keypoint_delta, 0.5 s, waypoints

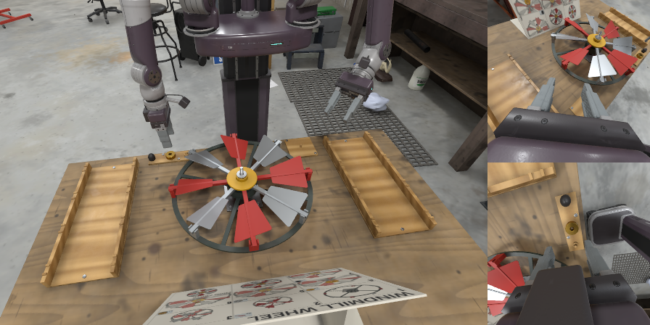R -263 568 682, 5 100 -3, -11 4 99, 60. L 275 474 668, -52 62 -58, -74 0 67, 52. Base. Camera 672, -1 71 70, 100 2 0

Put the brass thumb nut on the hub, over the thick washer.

R490544505493504511483496509 L500500501500500499500501499 B500500500
